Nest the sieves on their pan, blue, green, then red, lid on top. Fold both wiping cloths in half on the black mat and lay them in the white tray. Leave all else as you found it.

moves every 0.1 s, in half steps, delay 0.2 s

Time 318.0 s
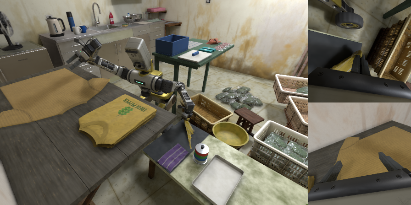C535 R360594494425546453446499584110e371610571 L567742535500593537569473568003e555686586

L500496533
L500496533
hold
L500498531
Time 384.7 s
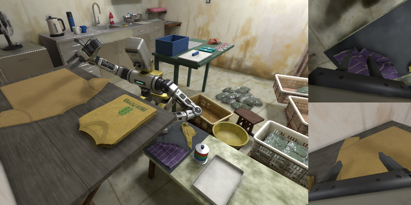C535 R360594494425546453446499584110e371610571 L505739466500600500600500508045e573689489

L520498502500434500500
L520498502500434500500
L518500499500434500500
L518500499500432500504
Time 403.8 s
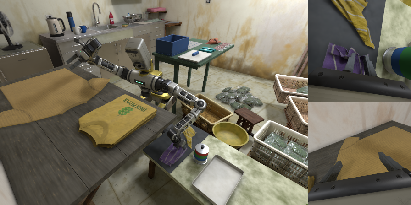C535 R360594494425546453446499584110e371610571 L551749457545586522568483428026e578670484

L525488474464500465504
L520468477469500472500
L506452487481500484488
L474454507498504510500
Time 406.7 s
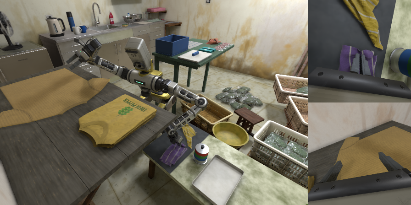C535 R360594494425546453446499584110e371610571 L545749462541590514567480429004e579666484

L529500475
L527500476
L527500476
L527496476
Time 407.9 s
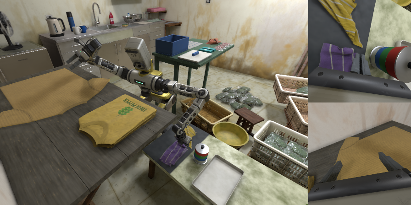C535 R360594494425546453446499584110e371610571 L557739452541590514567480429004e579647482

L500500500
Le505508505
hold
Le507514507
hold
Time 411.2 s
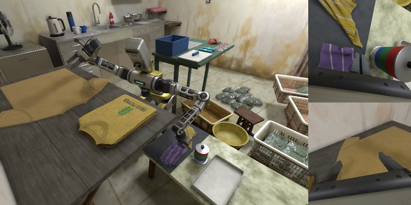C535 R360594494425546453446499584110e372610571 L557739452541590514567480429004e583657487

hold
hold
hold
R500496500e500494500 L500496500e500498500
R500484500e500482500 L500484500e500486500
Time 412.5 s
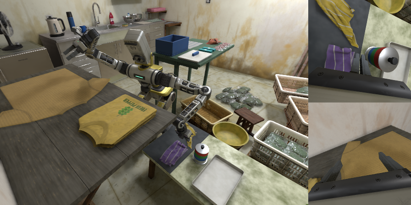C535 R360579494425546453446499584110e372596571 L557724452541590514567480429004e584646489

R500456500e500458500 L500458500e500456498
R500462500e498462502 L500464500e499456496
R500474500e493466503 L500474500e495456493
R500488500 L500488500e497474493
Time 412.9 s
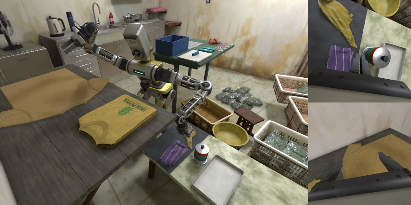C535 R360569495425546453446499584110e372587571 L557714452541590514567480429004e584637489

hold
hold
R500498500
hold
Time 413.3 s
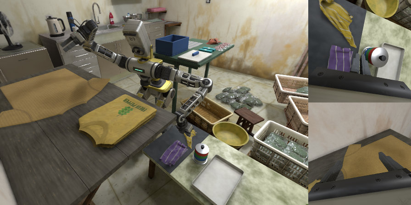C535 R360567494425546453446499584110e371582571 L557712452541590514567480429004e583631488

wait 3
L502498500
hold
L504500499
L504500499500500498500
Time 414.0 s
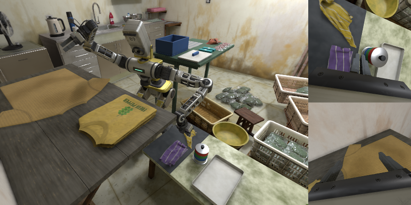C535 R360566494425546453446499584110e371582571 L557711452541590514567480429004e583631488

L504498499500498498500e499492496
L504498499e499492496
L506498499e502492498
L506498499498500498500e500494500
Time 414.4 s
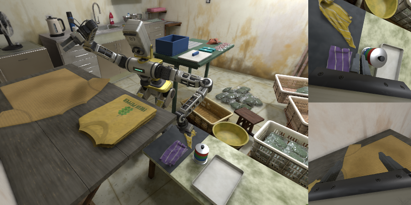C535 R360566494425546453446499584110e371582571 L558711452541590514568480429004e583631488

L506498499e502494498
L506498499e500494498
L506500499500498498500
L507498497
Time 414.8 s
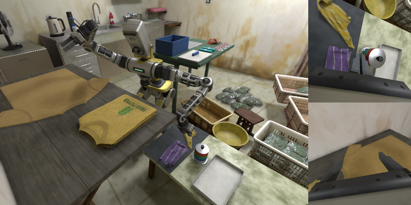C535 R360566494425546453446499584110e371582571 L559711452542590513568479429004e583629488

L507498497
Re500502500 L504498499500500498500e499490496
L504500499e497490493
R500500500 L504500499e499492494
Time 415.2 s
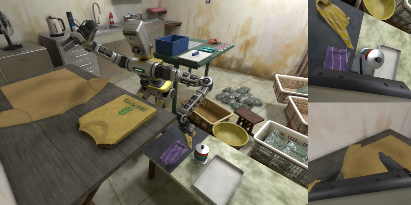C535 R360566494425546453446499584110e371582571 L561710451543589514568478430004e583629488

L503500496e499494496
Re500498500 L502502498e497492495
L502502498500500498500e499496494
L502502498e497498493
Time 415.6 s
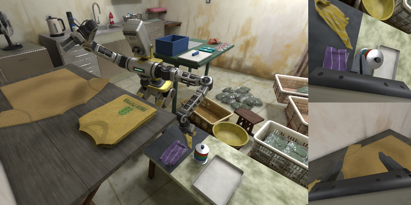C535 R360566495425546453446499584110e371582571 L561710451544589514568478430004e583627487

Le495498493
L500504500502502500500
L498506500
L498506500
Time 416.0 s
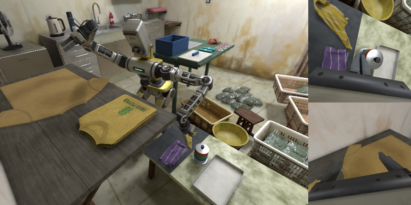C535 R360566495425546453446499584110e371582571 L562711450544588514567477430004e582626486

L498506502502500500500e498502498
L498506502e498504498
L496508501502500500500e496504497
L496508501e497502495
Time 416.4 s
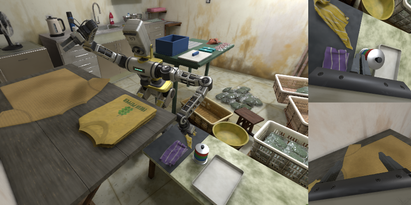C535 R360567495425546453446499584110e371582571 L561712450544588515567479429004e581626485

L495510503502500502500e496502497
L497510506504500503500e498502498
L497510504e498504498
L497510504502498502500e499504496
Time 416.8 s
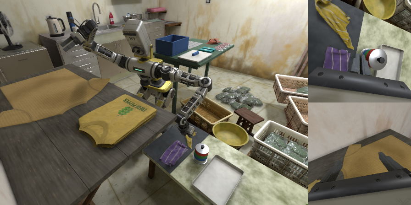C535 R360566495425546453446499584110e371582571 L560714451543589516567480429004e581627484

L497510506502498502500e496502497
L497510508e499502496
L499510508504498503500e498502498
L499510506e499498496
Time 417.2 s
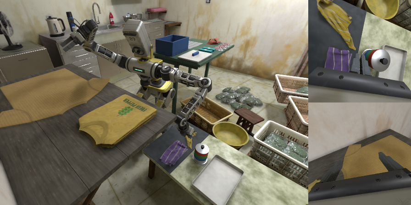C535 R360566495425546453446499584110e371582571 L559716452542589518568482429004e580628484

L499510506
L499510506502498500500
L499510506502498502500
L501508506502498502500
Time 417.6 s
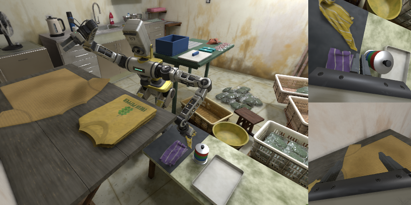C535 R360566495425546453446499584110e371582571 L559719454541589520569484429004e580628483

L503506507502498502500
L501506506502498500500
L501506506502498500500
L501506506502498502500e501504504
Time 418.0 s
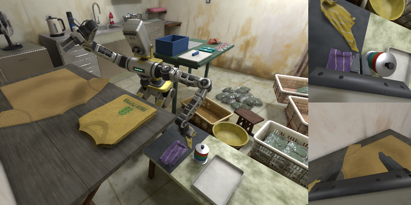C535 R360566495425546453446499584110e371582571 L559720455539589522570486430004e580628483

L503506505e503504505
L503504505500498500500e501504504
L501504504502498500500e500502502
L502504502502498500500e500502502
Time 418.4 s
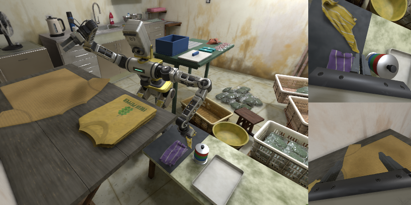C535 R360566495425546453446499584110e371583571 L560722456538590523572488431004e580628483

L502504502e500500502
L502502502500498500500e498496498
L502502502e498496498
Le500498500
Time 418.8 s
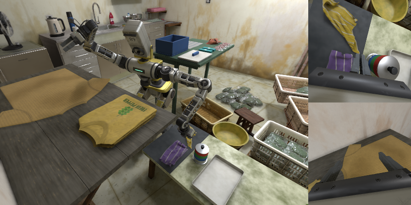C535 R360566495425546453446499584110e372583571 L560722457538589525572488432004e580629483

Le502500500
L502500500e502500500
Le500500500
Le500500500
Le500500500
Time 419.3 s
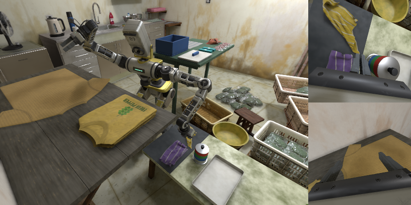C535 R360566495425546453446499584110e371582571 L561723457537589525573488432004e580628483

Le500500500
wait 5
L498500500500502500500
L498500498500504500500
L498500498500508498500
L498502498500510498500
L496502497500510498500
L497502495498512498500
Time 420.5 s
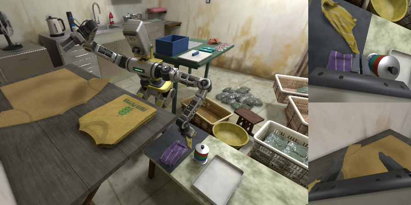C535 R360566495425546453446499584110e371582571 L560723457539589524571488430004e580629483

L495504495499514496500
L492506497501514496500
L492506497500514498500e495508493
L492506499500516498500e494508497
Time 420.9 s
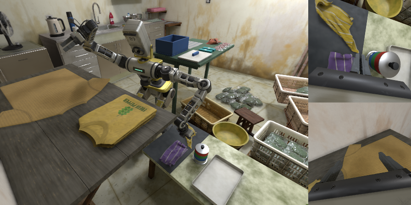C535 R360566495425546453446499584110e371582571 L560723456542588520564486424004e579629482

Re500500500 L490506498500518498500e498516500
L490508500500518498500e496518501
L490512500501520496500e498522502
L487514502498520498500e496526501
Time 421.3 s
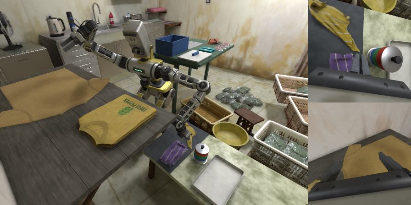C535 R360566495425546453446499584110e372583571 L558725455546588515555486418004e578631481

L489512504498518498500e499522504
L491510502498516498500e501516504
L493512505500516500500e501518506
L495510505500514500500e502518509
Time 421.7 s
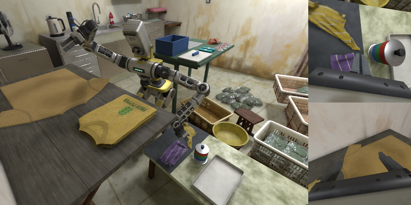C535 R360566495425546453446499584110e371582571 L555727456549587508542484411004e577636481

L497510508498514498500e506516511
L499510506498512498500e506520513
L503508507498510498500e507518516
L507506507498510498500e511512518
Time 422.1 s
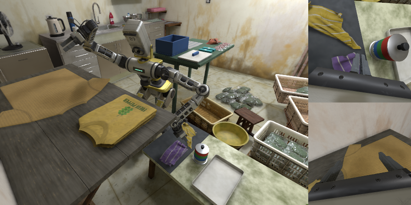C535 R360566495425546453446499584110e371582571 L554729457550586503533484407004e578639483

L511502506496510497500e511508518
L513500506497508495500e510512520
L515500507497506495500e510510520
L517498505497504495500e510508520
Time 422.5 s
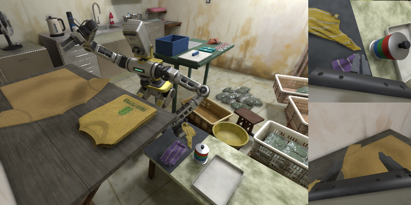C535 R360566495425546453446499584110e371582571 L555730458552585497525482405004e580642486

L520496504495504495500e510506520
L522494504495504495500e510502520
L522492502497504495500e511498518
L522492502497504493500e510496514
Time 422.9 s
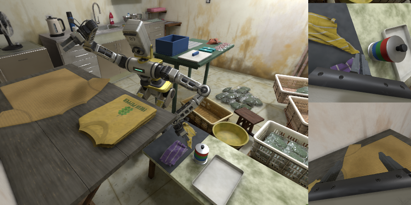C535 R360566495425546453446499584110e371582571 L559730459555583492520478405004e582644491

L522492502497502493500e509500516
L520490500495502495500e509500518
L518492501497502495500e508498514
L516492501497502495500e504496509
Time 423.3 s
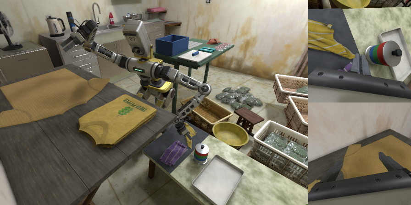C535 R360567495425546453446499584110e371582571 L564728460558580488516474405004e585643495

L514492499497500495500e503498507
L510494500e503500507
L506498501500500498500
L504498501
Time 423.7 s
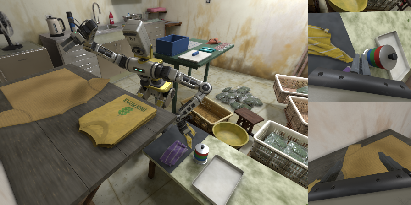C535 R360566494425546453446499584110e371582571 L567727460560578486514472405004e586643497

hold
hold
L499506504494488509506
L498514510490474519516
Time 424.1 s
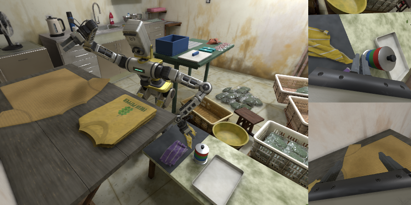C535 R360566495425546453446499584110e371582571 L569726460561578486514471405004e586642498

L497520516487460528500
L495522515483452536510e510554589
L495522517483448538500e504560598
L495522515483448538510e493558594
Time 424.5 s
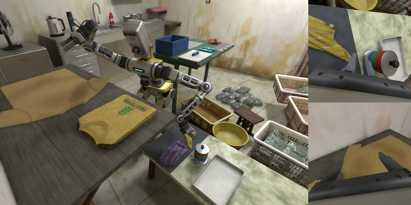C535 R360566494425546453446499584110e371582571 L568729462553584491534469411020e588646505

L494522513481448537500
L494522513481448537510
L494522513481448537500
L494520511483448538508
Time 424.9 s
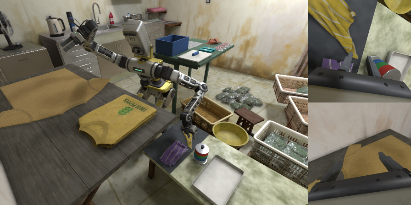C535 R360566495425546453446499584110e371582571 L567733465529595495573474437040e588658525

L494518509484454534500
L497514508487462528500
L497508506491476517500
L498504502494488509500
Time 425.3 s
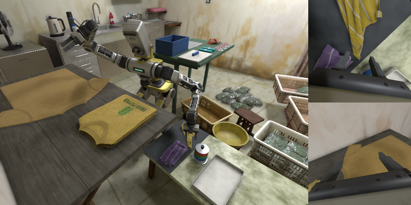C535 R360566495425546453446499584110e371582571 L566737467508599490594490469058e583665540

L498502500
L500502500500498500500
hold
L500500502
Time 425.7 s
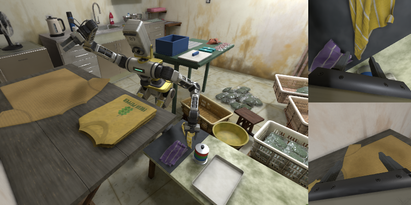C535 R360566495425546453446499584110e371582571 L565739468498599484599500485058e580667545

L500502502
L500520500
L498538500500500500497
L498546500
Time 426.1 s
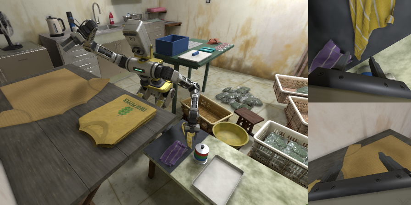C535 R360566495425546453446499584110e371582571 L565740468498599485599499485058e580667545

L498542500
L500534500
L500524500
L500514500
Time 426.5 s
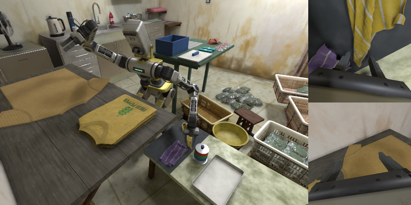C535 R360566495425546453446499584110e371582571 L565749468498599485599500485055e578671544

hold
hold
L500500500500500500493
hold
hold
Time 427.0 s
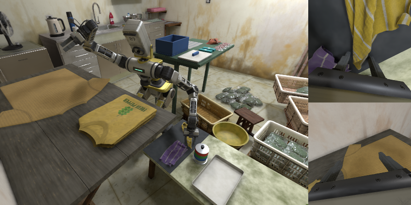C535 R360566495425546453446499584110e371582571 L565751468498599485599500485055e577672543

hold
L500500500500500500493
hold
hold
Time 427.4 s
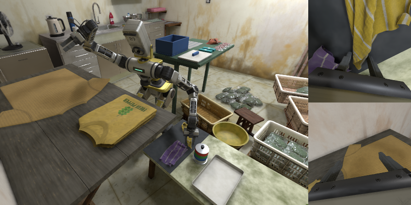C535 R360566495425546453446499584110e371582571 L565751468498599485599500485048e577672543

hold
L500500500500500500493
hold
hold
hold
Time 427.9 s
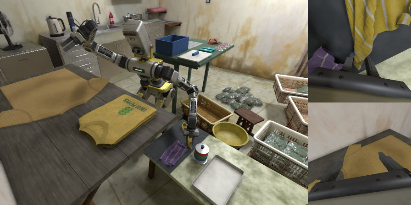C535 R360566495425546453446499584110e371582571 L565751468498599485599500485034e577672543

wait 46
L500500500500500500492
hold
hold
hold
L500500500500500500493
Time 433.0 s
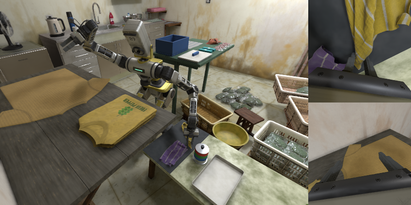C535 R360566495425546453446499584110e371582571 L565751468498599485599500485026e577672543

hold
hold
hold
L500500500500500500493
hold
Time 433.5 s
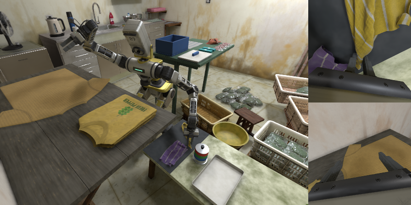C535 R360566495425546453446499584110e371582571 L565751468498599485599500485019e577672543

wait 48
L500500500500500500494
L500500500500500500494
hold
hold
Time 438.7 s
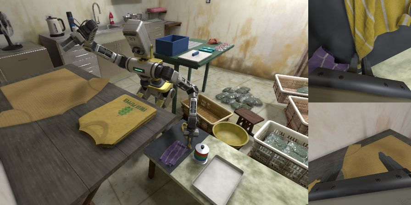C535 R360566495425546453446499584110e371582571 L565751468498599485599500485007e577672543

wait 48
L503494496499500504500
L505490493496498509500
L511492484491492517500
L515496476487488524500
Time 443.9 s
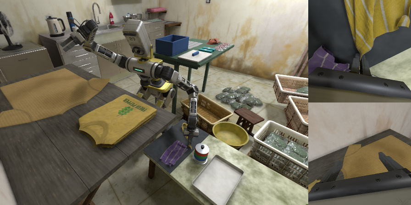C535 R360566495425546453446499584110e371582571 L565751468497599485599501485005e577672543

L517496473487488526500
L520498471487488526500
L517498473488490522500
L515498476490492519500
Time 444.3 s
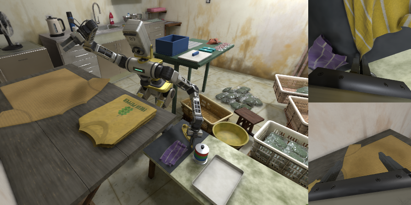C535 R360566495425546453446499584110e371582571 L568750463483596476598516492005e577672544

L514498478493492517500
L517498477493492517500
L516500479493494515500
L514500480494496511500
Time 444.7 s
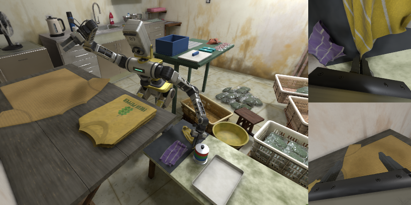C535 R360566495425546453446499584110e371582571 L571749458470590468595530497005e576674542

L510498488495496505500
L505498495498498502500
hold
hold
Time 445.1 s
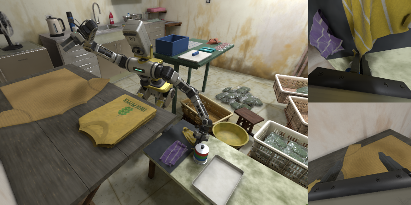C535 R360566495425546453446499584110e371582571 L573750455463586464592539498005e574676539

L507498495
L509498496
L511498496
L511496496
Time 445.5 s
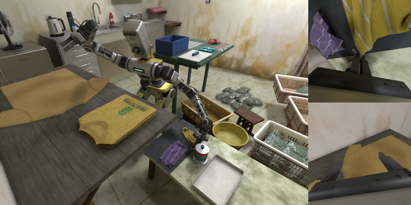C535 R360566495425546453446499584110e371582571 L573750455462585464592540498005e574676539

L511496496
L513498496
hold
hold
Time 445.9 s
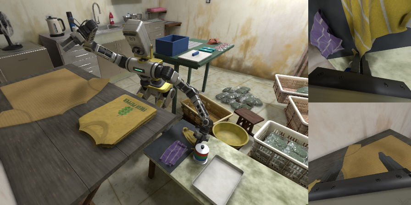C535 R360566495425546453446499584110e371582571 L574750455462585464591540498005e575676538

L511496494
L513496494
L515498495
L518498493497496495490
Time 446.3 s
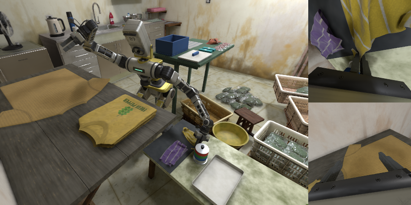C535 R360566495425546453446499584110e371582571 L574750455461585465591541498005e575676538

hold
L521498494
hold
hold
